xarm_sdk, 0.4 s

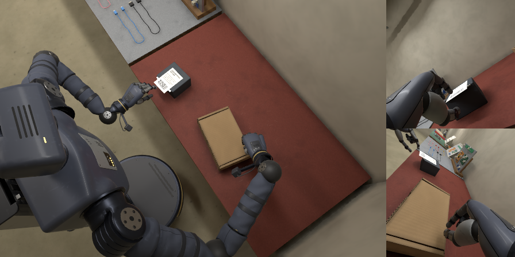R 550 -220 121, 7 16 -98, 42 89 17, 0, tips 15 38 125, 16 56 126, 6 44 74, -10 40 66, -21 39 60. L 398 227 81, 77 5 -64, -64 -4 -77, 20, tips 15 -23 124, 15 -71 125, 6 -44 74, -10 -40 66, -21 -39 59. Base. Camera 263 -318 1115, 16 27 -95, 80 -60 -4
right.set_servo_cartesian([550.1, -219.7, 121.1, 170.1, 0.0, 155.0])
right.set_gripper_position(0)
right.move_thumb(15.0, 37.9, 124.5)
right.move_index(16.5, 56.1, 125.7)
right.move_middle(6.2, 43.9, 74.1)
right.move_ring(-9.7, 39.8, 66.3)
right.move_little(-21.4, 38.8, 59.6)
left.set_servo_cartesian([397.7, 226.9, 81.3, -129.8, -0.2, -86.3])
left.set_gripper_position(174)
left.move_thumb(15.3, -22.7, 124.2)
left.move_index(15.2, -71.2, 125.4)
left.move_middle(6.2, -43.5, 74.0)
left.move_ring(-9.8, -40.3, 65.8)
left.move_little(-20.9, -39.2, 59.4)
base.move(0.0, 0.0, 0.0)

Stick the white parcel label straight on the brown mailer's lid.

right.set_servo_cartesian([550.1, -219.7, 121.1, 170.1, 0.1, 155.0])
right.move_thumb(15.0, 37.5, 124.8)
right.move_index(16.5, 56.3, 125.8)
right.move_middle(6.1, 44.0, 74.1)
right.move_ring(-9.7, 39.8, 66.5)
right.move_little(-21.0, 38.7, 59.5)
left.set_servo_cartesian([415.0, 226.3, 80.3, -129.8, -0.1, -85.7])
left.set_gripper_position(175)
left.move_thumb(15.4, -22.6, 124.2)
left.move_index(14.9, -71.6, 125.5)
left.move_middle(6.1, -43.5, 74.1)
left.move_ring(-9.9, -40.2, 65.9)
left.move_little(-20.6, -39.3, 59.5)
